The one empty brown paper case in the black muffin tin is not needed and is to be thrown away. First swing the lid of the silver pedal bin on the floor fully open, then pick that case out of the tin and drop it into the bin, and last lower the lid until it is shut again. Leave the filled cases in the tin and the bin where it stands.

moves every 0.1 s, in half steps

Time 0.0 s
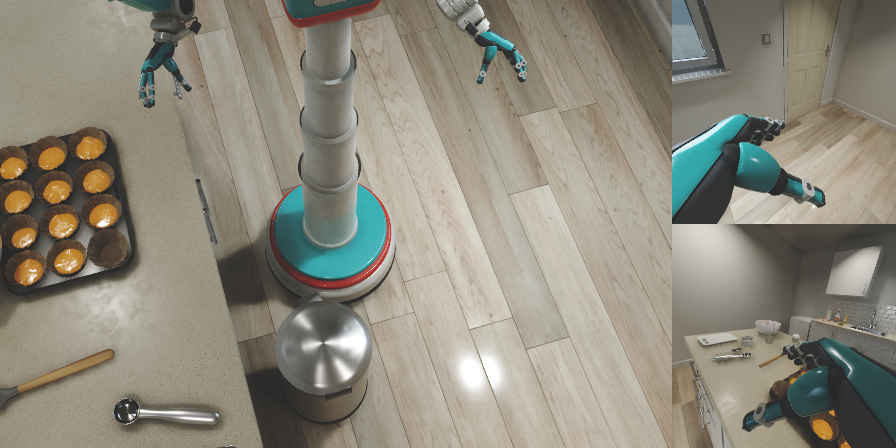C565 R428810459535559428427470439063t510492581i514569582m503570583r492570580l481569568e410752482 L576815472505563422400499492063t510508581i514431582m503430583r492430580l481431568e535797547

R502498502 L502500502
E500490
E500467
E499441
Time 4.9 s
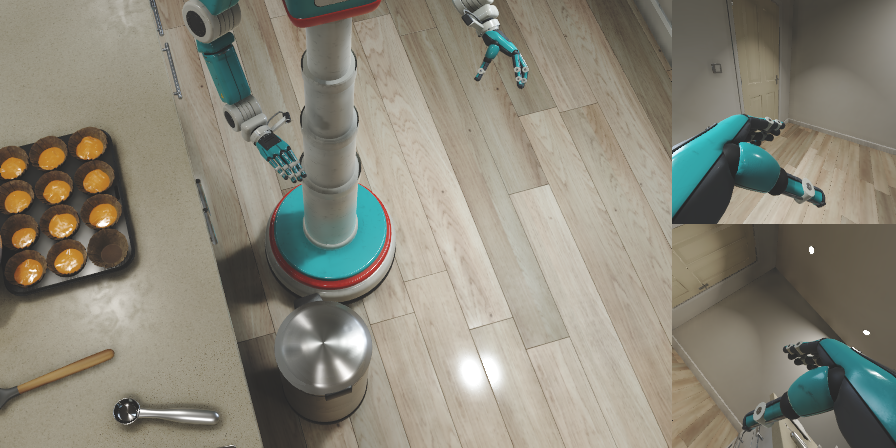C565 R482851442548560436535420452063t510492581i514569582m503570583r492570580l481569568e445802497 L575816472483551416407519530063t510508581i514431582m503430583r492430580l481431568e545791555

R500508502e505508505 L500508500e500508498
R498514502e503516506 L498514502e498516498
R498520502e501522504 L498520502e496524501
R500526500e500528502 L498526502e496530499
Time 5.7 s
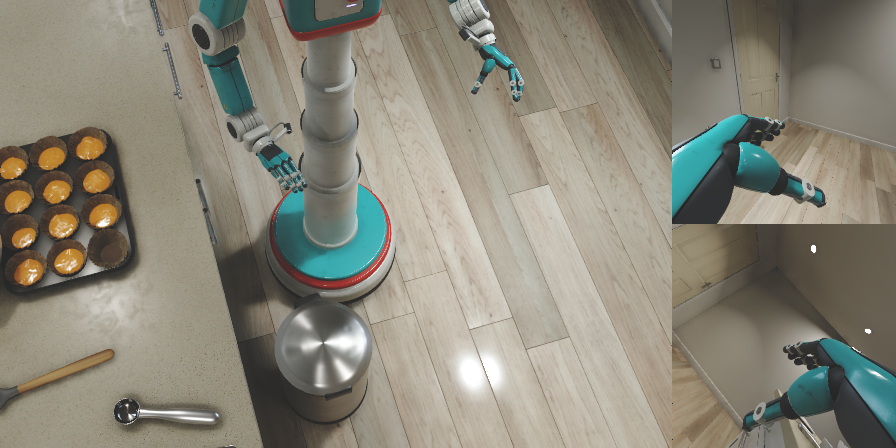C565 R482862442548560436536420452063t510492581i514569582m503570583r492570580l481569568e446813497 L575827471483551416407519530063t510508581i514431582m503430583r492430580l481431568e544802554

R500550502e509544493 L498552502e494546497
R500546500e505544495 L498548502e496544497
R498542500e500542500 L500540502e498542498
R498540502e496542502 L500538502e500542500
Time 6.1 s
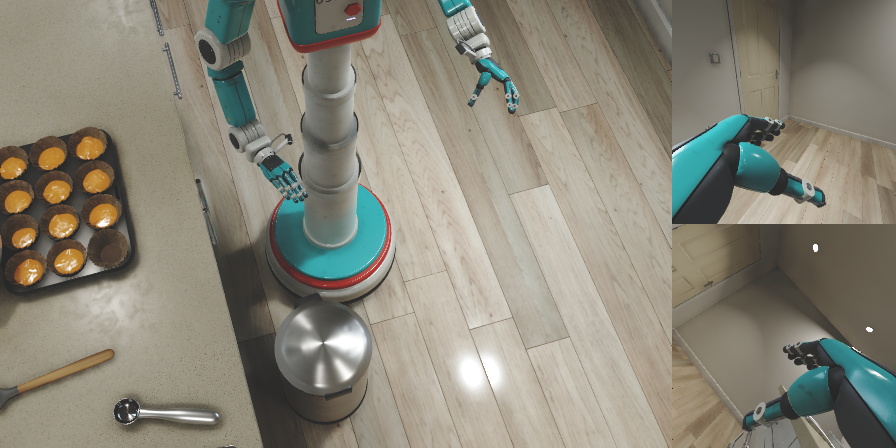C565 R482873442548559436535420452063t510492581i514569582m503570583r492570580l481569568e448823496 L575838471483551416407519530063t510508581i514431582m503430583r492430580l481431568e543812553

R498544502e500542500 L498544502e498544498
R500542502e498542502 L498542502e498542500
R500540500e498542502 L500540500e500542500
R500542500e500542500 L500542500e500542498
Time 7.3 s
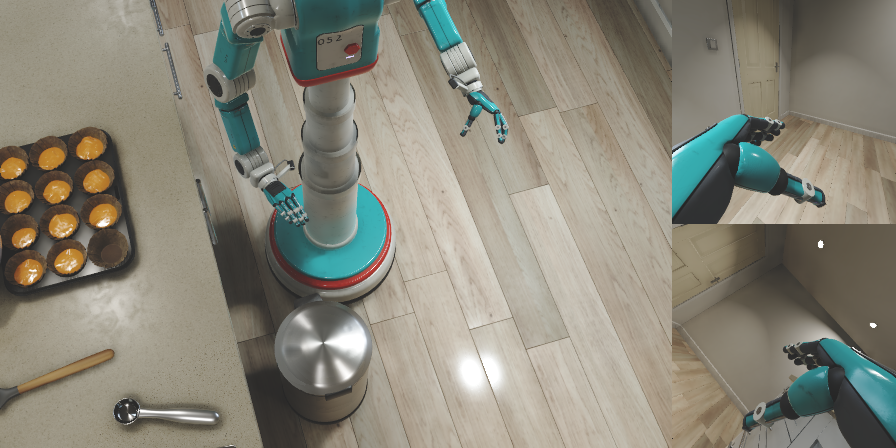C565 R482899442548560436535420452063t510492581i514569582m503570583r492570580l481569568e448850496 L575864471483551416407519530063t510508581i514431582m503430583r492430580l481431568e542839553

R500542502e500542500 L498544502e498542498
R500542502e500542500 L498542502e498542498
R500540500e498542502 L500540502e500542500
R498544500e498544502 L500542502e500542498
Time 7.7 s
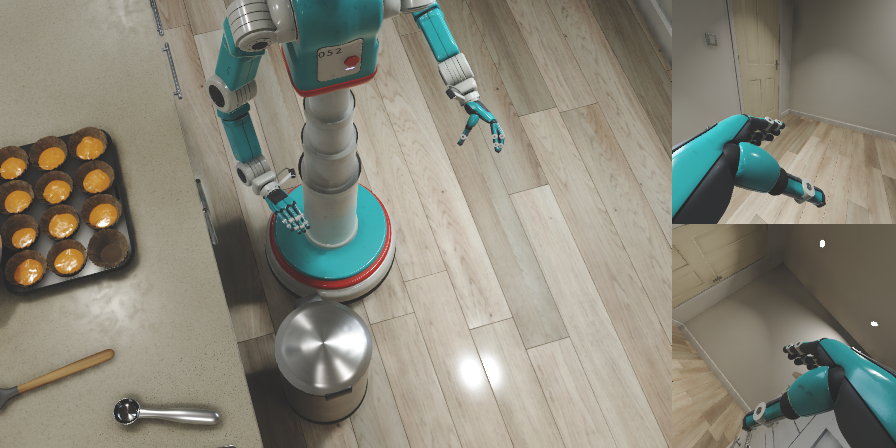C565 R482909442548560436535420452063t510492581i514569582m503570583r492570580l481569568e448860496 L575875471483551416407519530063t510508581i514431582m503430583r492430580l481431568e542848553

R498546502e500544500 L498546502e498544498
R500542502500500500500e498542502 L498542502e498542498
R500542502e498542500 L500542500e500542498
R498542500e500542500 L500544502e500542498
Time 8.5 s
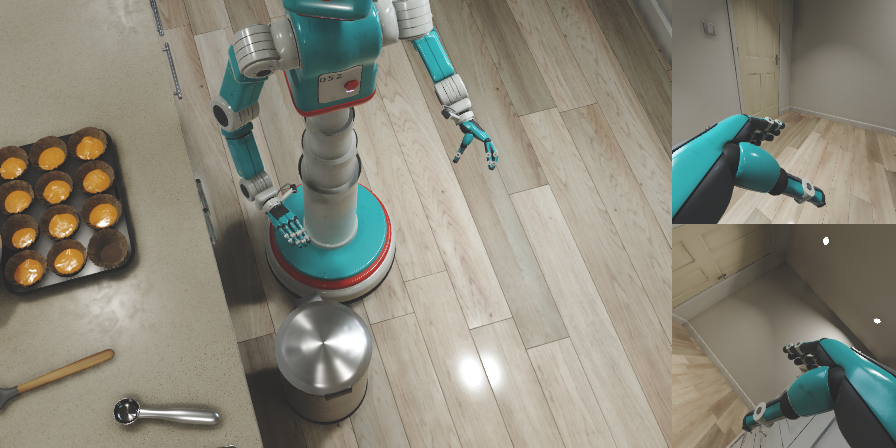C565 R482927442548560436536420452063t510492581i514569582m503570583r492570580l481569568e447878496 L575892472483551416407519530063t510508581i514431582m503430583r492430580l481431568e541866552

R498542502e500542500 L500540502e500540498
R500542500e500542500 L498542500e500540498
R500542500e500542500 L498542500e500542498
R500542502e500542500 L500542502e498542498
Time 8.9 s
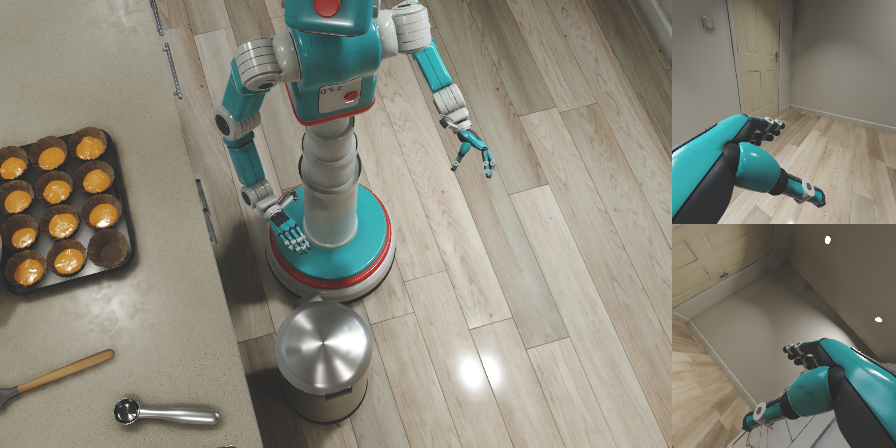C565 R482936442548560436536420452063t510492581i514569582m503570583r492570580l481569568e447887496 L575901471483551416407519530063t510508581i514431582m503430583r492430580l481431568e541875552

R500542502e500542500 L500542502e498540498
R500540502e500542500 L498540502e498540498
R500538500e496540502 L498538502e498538500
R498534500e493538507 L500532502e500538500
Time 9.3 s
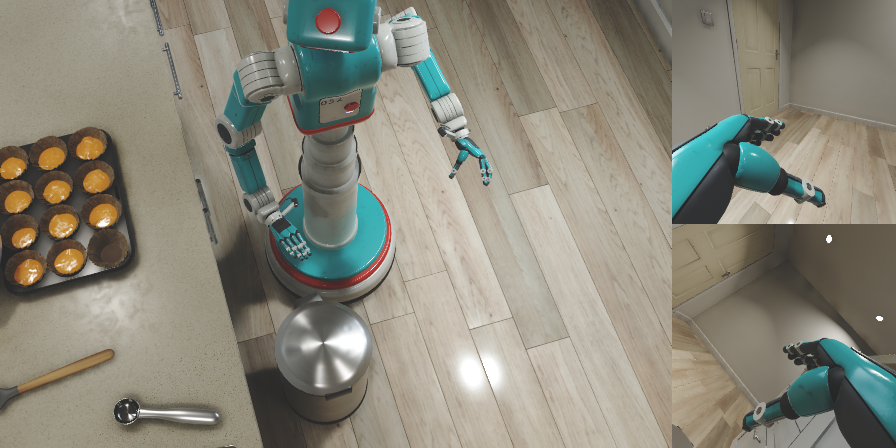C565 R482946442548560436536420452063t510492581i514569582m503570583r492570580l481569568e447896496 L575911471483551416407519530063t510508581i514431582m503430583r492430580l481431568e540883552

R498526500e491534509 L500526502e500534500
R498520502e495524507 L498520500e498524500
R500512502e498514500 L498514502e498514498
Re502506498 Le500506498
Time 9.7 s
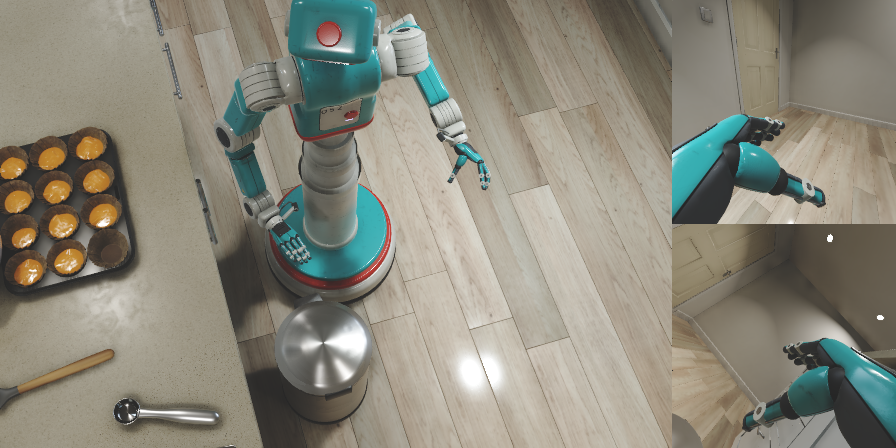C565 R482950442548560436536420452063t510492581i514569582m503570583r492570580l481569568e446902497 L575916471483551416407519530063t510508581i514431582m503430583r492430580l481431568e540889552

L500502502
hold
hold
R500502500
R500508500e502508500 L500506502e500508498
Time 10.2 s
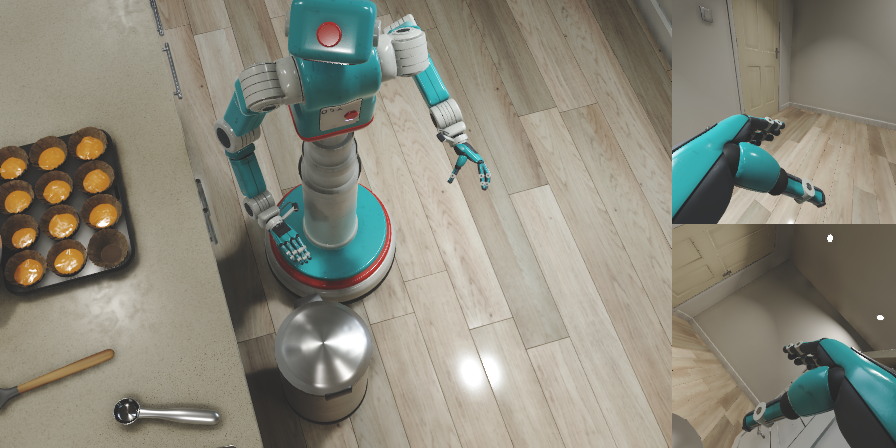C565 R482951442548560436536420452063t510492581i514569582m503570583r492570580l481569568e446902497 L575916471483551416407519530063t510508581i514431582m503430583r492430580l481431568e540889552

R498516502e500516500 L500516502e498516498
R498524502e498524500 L498524500e498524498
R500532502e500532500 L498532500e500532498
R500540502e502540500 L500542502e500538498
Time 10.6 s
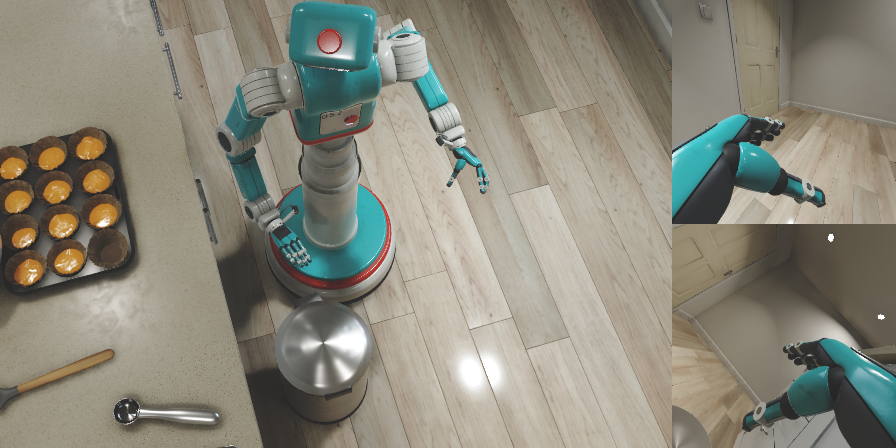C565 R482955442548560436536420452063t510492581i514569582m503570583r492570580l481569568e446907497 L575920471483551416407519530063t510508581i514431582m503430583r492430580l481431568e540894551

R500548502e505544495 L500550502e499542496
R498554500e509546489 L500552502e499542496
R498552500e507546491 L500548502e499542496
R500548502e503544496 L498546500e499542496
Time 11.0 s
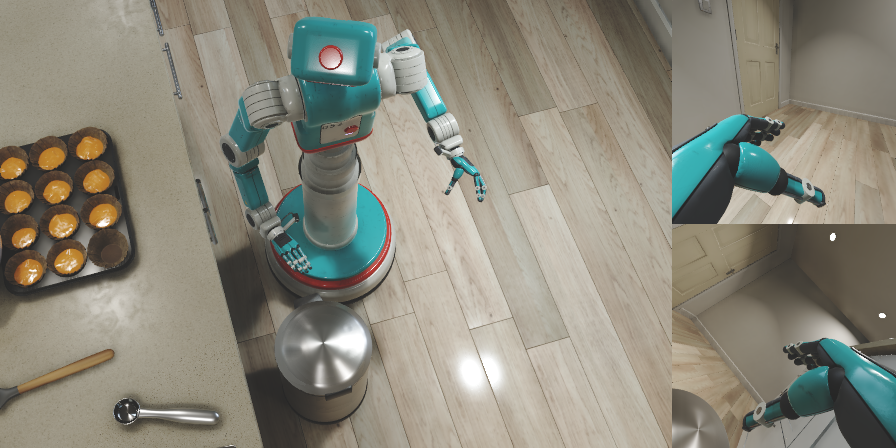C565 R482967442548560436536420452063t510492581i514569582m503570583r492570580l481569568e448916495 L575932472483551416407519530063t510508581i514431582m503430583r492430580l481431568e540902551

R500544502e500542500 L498544500e502540498
R500542502e498542500 L500544502e502540498
R500542502e500542500 L500544502e500540498
R498542502e498542500 L500540502e500538498
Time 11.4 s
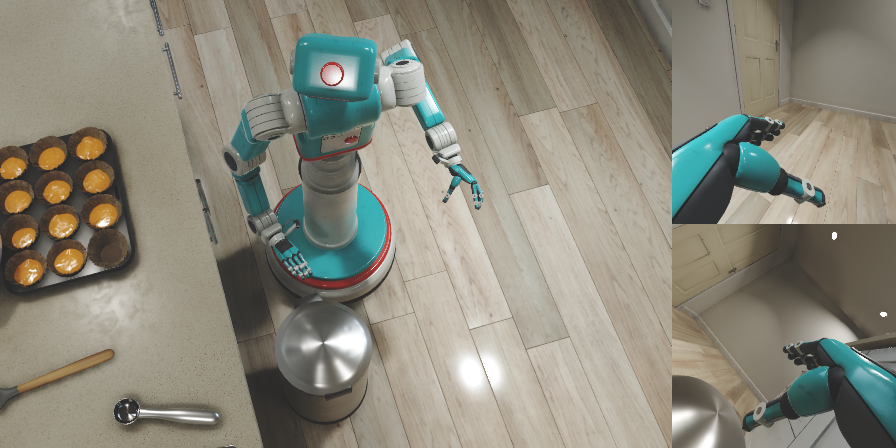C565 R482976442548560436536420452063t510492581i514569582m503570583r492570580l481569568e448926495 L575942472483551416407519530063t510508581i514431582m503430583r492430580l481431568e540911550

R498542500e498542500 L498542502e500538498
R500544500e500544500 L498544500e502540498
R500546500e502544498 L500546500502500502500e501540496
R500546502e502544498 L500544502e501540496
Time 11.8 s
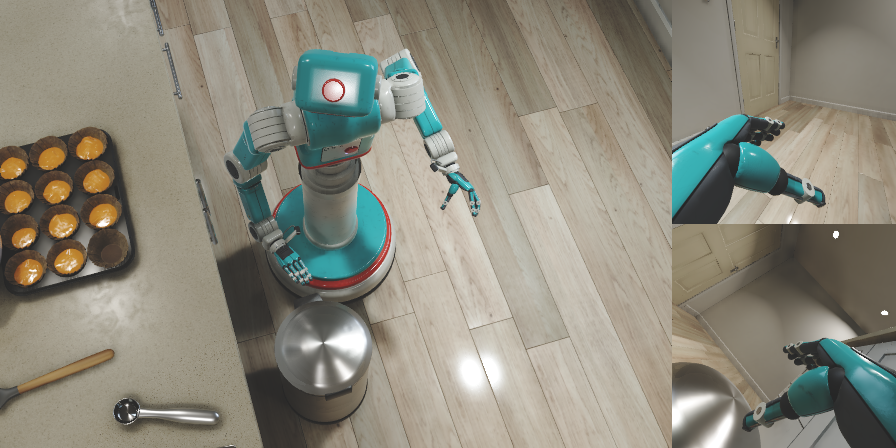C565 R482986442548560436536420452063t510492581i514569582m503570583r492570580l481569568e448935495 L575951471483552416406518530063t510508581i514431582m503430583r492430580l481431568e540919550

R500544502e500542498 L500544502500500500500e499540496
R500544502e500542498 L500544502e501540496
R500544500e500542498 L500544502e501538496
R500544500e502544498 L498546500e501538496
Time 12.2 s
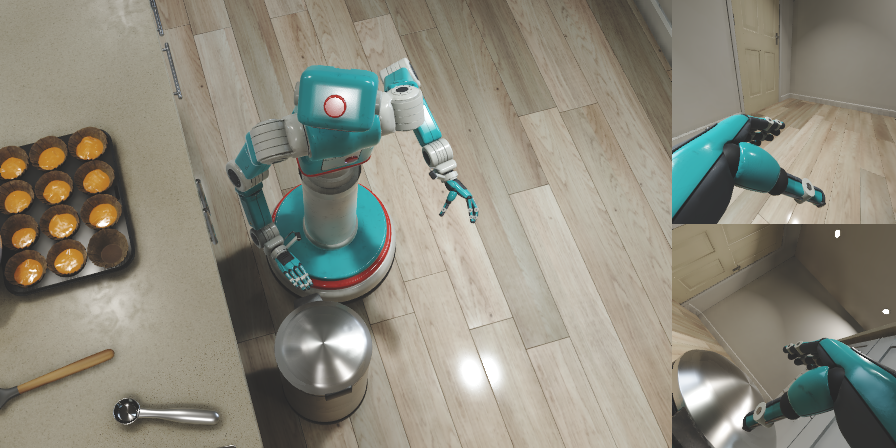C565 R482996442548560436536420452063t510492581i514569582m503570583r492570580l481569568e448945494 L575961472483552416406518530063t510508581i514431582m503430583r492430580l481431568e540928549

R498542500e500542498 L498544500e501538496
R498542502e500542498 L500542502e502536498
R500542500e500542498 L500540502e504536498
R500542500e500542498 L500542500e504536498
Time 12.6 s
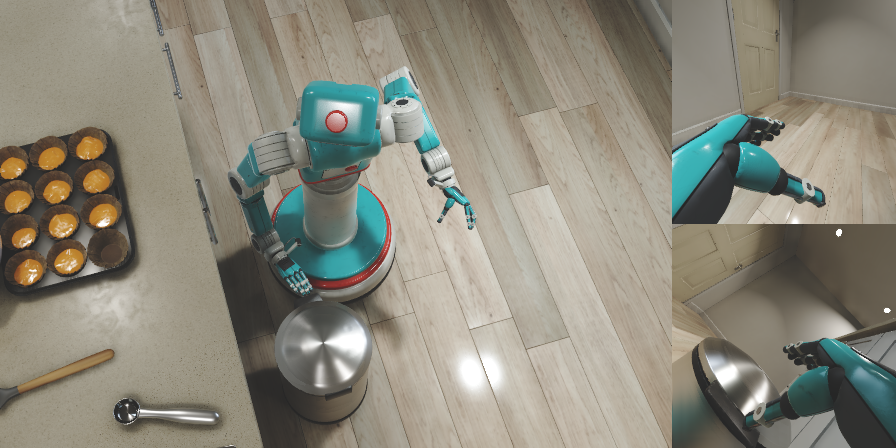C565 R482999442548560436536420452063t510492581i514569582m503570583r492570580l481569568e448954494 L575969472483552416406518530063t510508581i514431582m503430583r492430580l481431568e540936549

R500542500e500542498 L498542500e503536496
R500540500e500540500 L498540502e502536498
R500536500e496538502 L500536502e502534498
R500528500e493534507 L500528500e500532498
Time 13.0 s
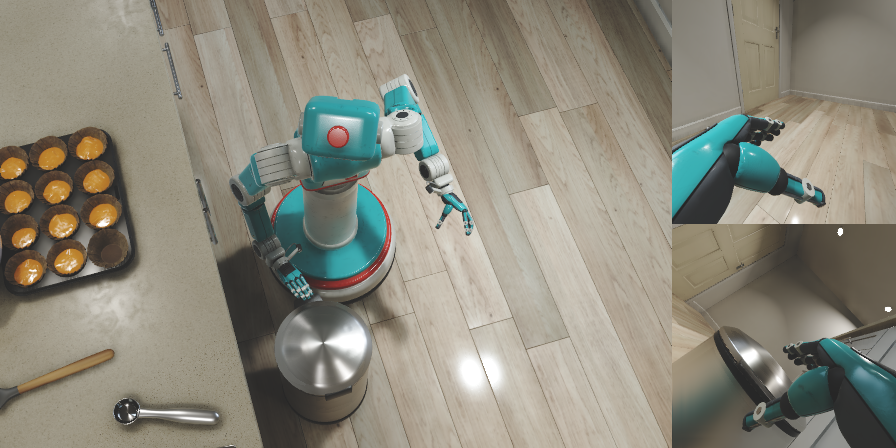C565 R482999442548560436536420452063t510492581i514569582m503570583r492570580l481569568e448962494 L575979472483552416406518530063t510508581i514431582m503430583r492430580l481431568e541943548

R500518500e495524505 L500518500498500500500e500522498
R500508500e498512500 L500508502e500510498
hold
hold
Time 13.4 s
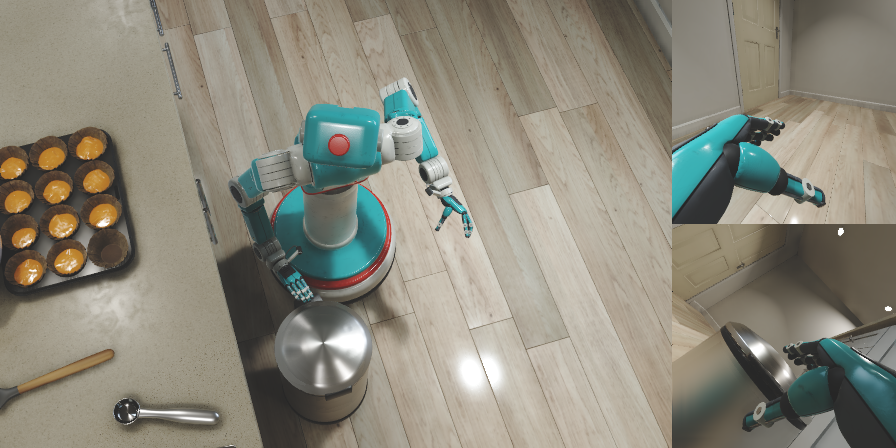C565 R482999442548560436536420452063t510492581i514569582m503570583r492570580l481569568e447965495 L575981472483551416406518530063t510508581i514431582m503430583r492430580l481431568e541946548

hold
R502500500
R509500489500502500500
R517502478
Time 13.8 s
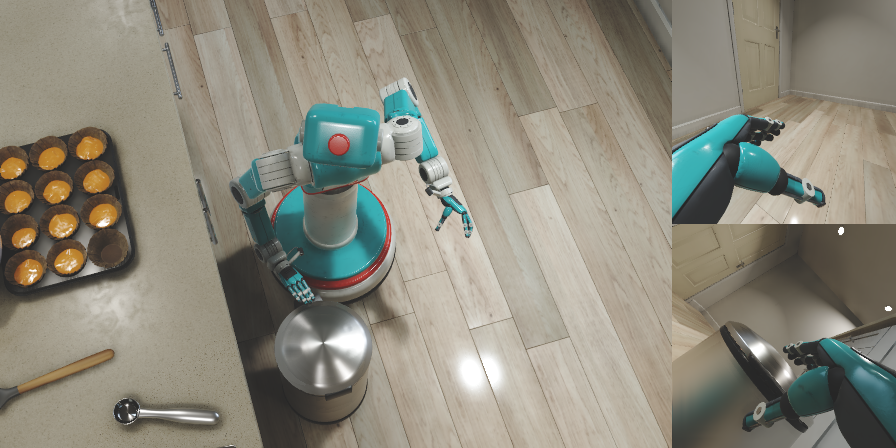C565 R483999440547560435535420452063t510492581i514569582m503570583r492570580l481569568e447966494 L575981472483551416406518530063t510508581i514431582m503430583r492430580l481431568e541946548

R521502473500502500500
R521498473500502500500 L498500500
R514484480500504502500
R507468489
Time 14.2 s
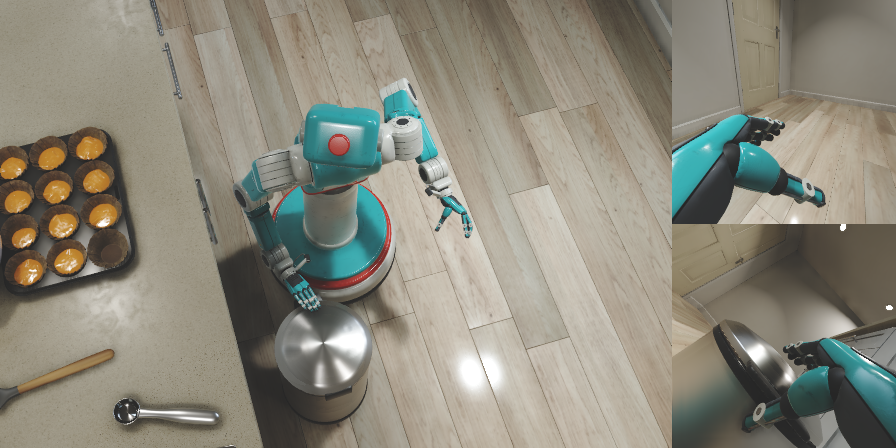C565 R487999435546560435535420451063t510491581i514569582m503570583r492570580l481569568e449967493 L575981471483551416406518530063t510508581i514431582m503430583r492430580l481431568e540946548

R501456496502504502500
R501444496502506502500
R503424490504506501500t500503501
R504408483504508501500
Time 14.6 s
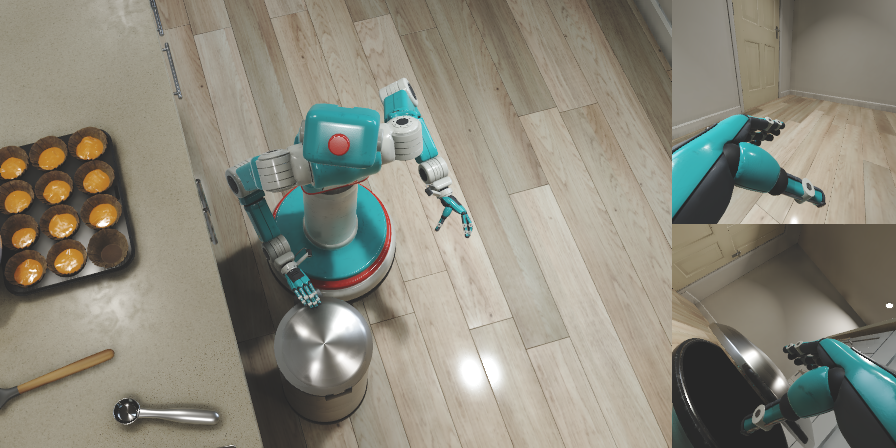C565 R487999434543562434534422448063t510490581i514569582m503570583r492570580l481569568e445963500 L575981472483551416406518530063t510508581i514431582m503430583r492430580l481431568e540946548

R507398475504510503500t500504501
R510396464504510503500
R514400454504510503500
R517404445506510503500
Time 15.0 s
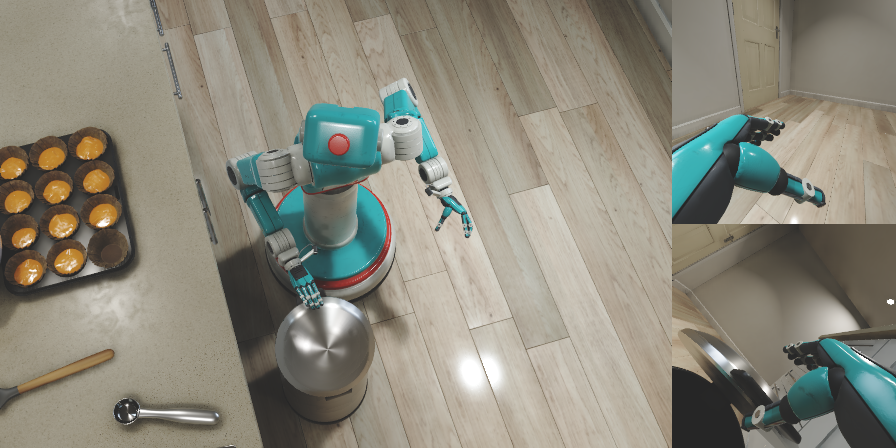C565 R489980425535566434532425442063t510492581i514569582m503570583r492570580l481569568e445961504 L575981472483551416406518530063t510508581i514431582m503430583r492430580l481431568e540946548

R520410437508510503500
R523416430509508505500t499503501
R524424422511508507500
R526432416515508508500
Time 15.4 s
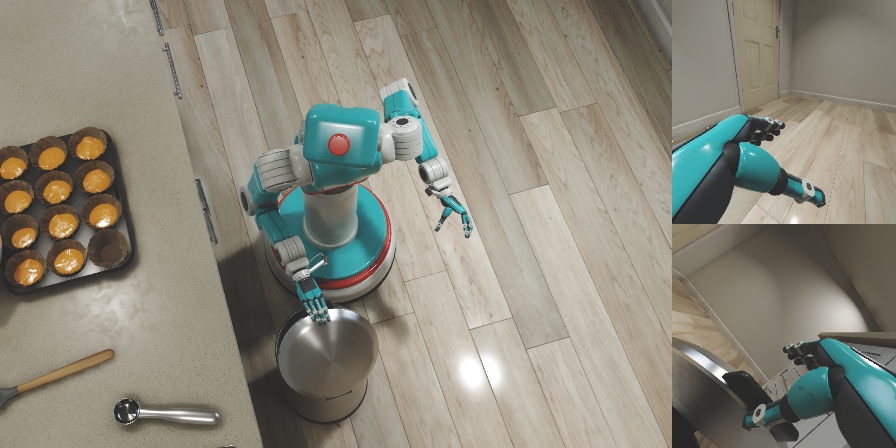C565 R494963409529573437531431434063t510493581i514569582m503570583r492570580l481569568e453969489 L575981471483551416406518530063t510508581i514431582m503430583r492430580l481431568e540946548

R529442412519508508500e538510354
R530450405519508508500
R528456402517508508500t500501500
R530464405515506506500t499501500e538456386
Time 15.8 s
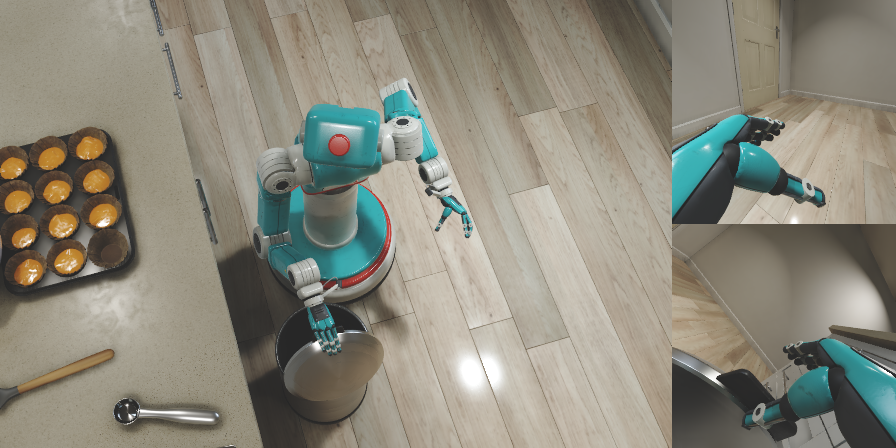C565 R500953389521582447530443424063t511493581i514569582m503570583r492570580l481569568e462968460 L575981471483551416406518530063t510508581i514431582m503430583r492430580l481431568e540946548

R526476420513504504500e523454410
R520484435511504505500e520458435
R517490443508504503500t499502500e524464451
R517496447506504503500e519462457
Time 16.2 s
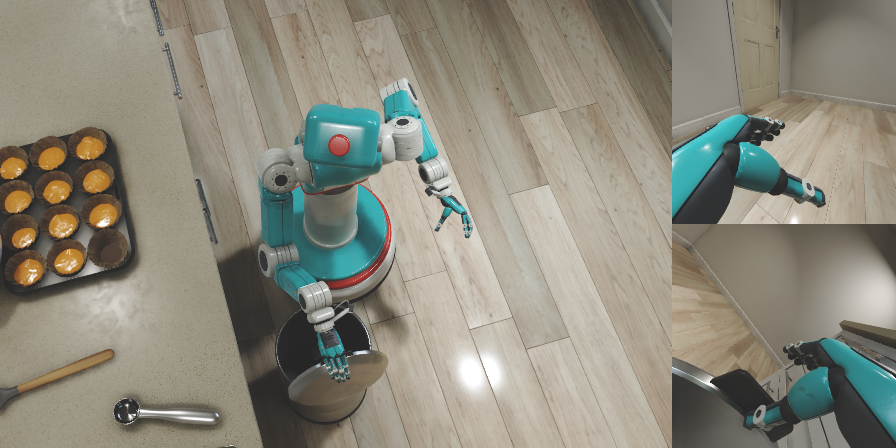C565 R505951375517587453530450418063t509494581i514569582m503570583r492570580l481569568e467959444 L575981471483551416406518530063t510508581i514431582m503430583r492430580l481431568e540946548

R514498454506504503500e511464462
R511498462506502501500t500501500e510468470
R508500471504502501500t501499500
R507498477t501498500
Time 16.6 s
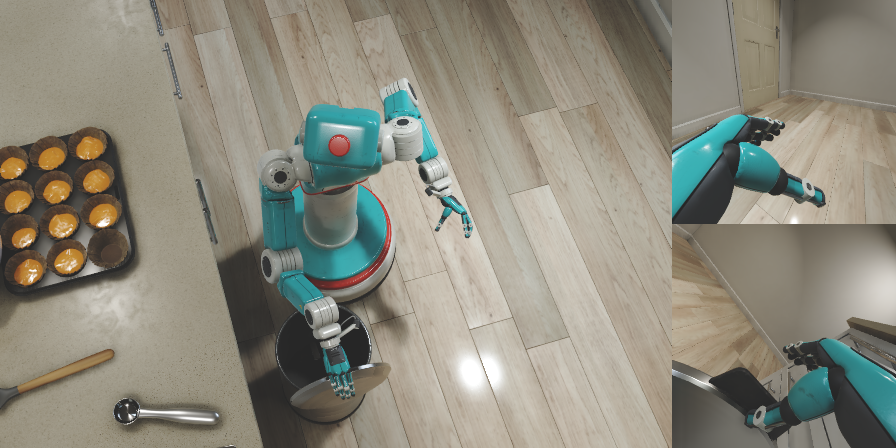C565 R507951367514589456529454416063t510494581i514569582m503570583r492570580l481569568e470952438 L575981471483551416406518530063t510508581i514431582m503430583r492430580l481431568e540946548

R503486490
R500472500
R497460506500500500500
R497458508
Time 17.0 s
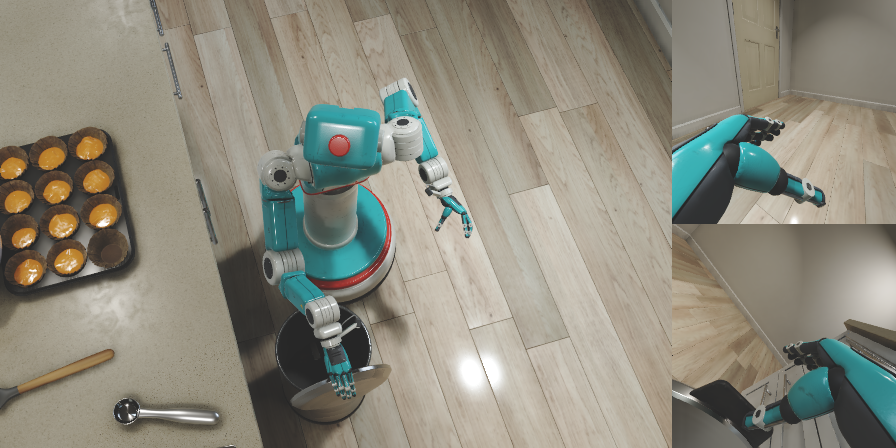C565 R507945367514589456529454416063t510492581i514569582m503570583r492570580l481569568e471949436 L575981471483551416406518530063t510508581i514431582m503430583r492430580l481431568e540946548

R497472506
R499488504
hold
hold
hold
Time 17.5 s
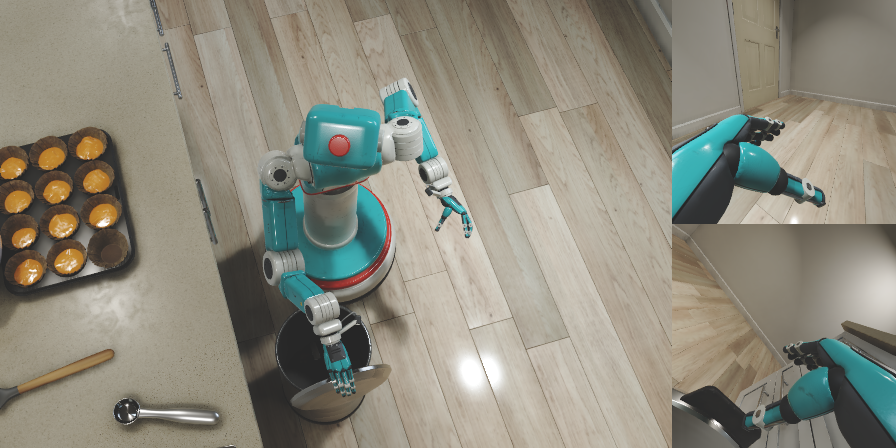C565 R507942367514589457529454416063t510492581i514569582m503570583r492570580l481569568e471948435 L575981471483551416406518530063t510508581i514431582m503430583r492430580l481431568e540946548

R498496502 L500496502
R498488502e502488500 L500490502e502496500
R498480502e502478502 L500482500e502490500
R500474502e502470504 L500476500e500484500
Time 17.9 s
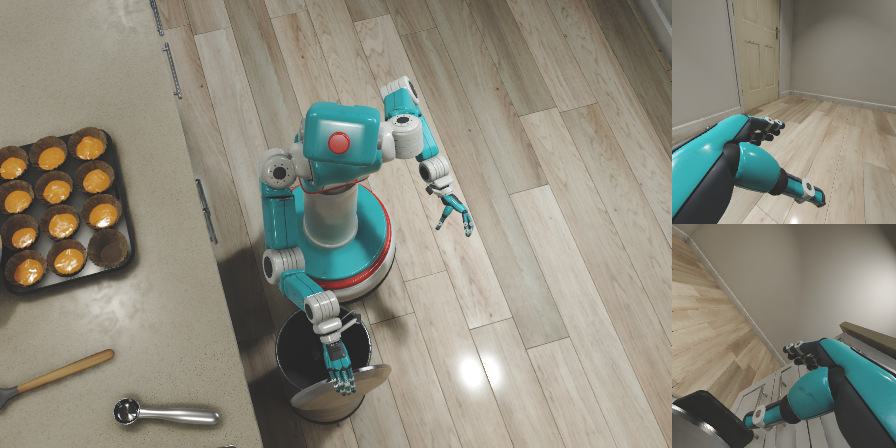C565 R507940367514589456529454416063t510492581i514569582m503570583r492570580l481569568e471946435 L575979471483551416406518530063t510508581i514431582m503430583r492430580l481431568e541944549

R500468502e502464504 L498470502e498480500
R498462502e505458505 L498464502e498474500
R498456502e505452505 L500456502498500498500e498470500
R498452502e502448504 L500452502e496468501
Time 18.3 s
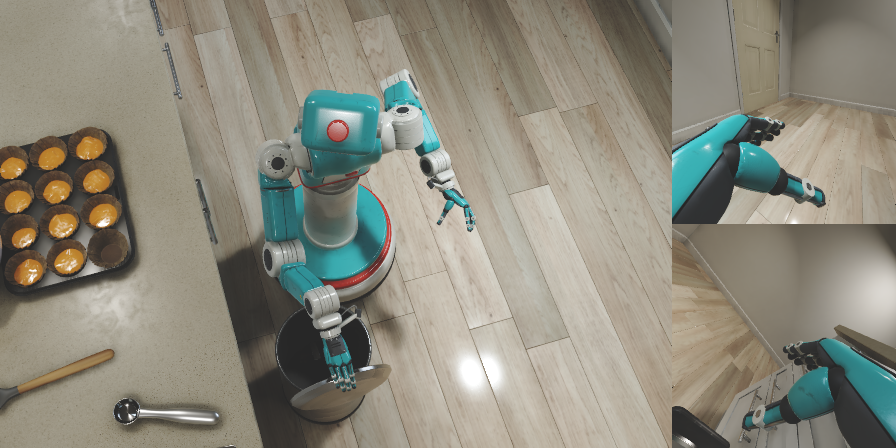C565 R507931367514589457529454416063t510492581i514569582m503570583r492570580l481569568e472937436 L575970471483551415407519530063t510508581i514431582m503430583r492430580l481431568e540938549

R498446502e504446501 L500446502e494466501
R498448502e504448503 L498450500e496468501
R500452502e502450504 L498454500e498468500
R500458502e502452504 L500458502e498470500
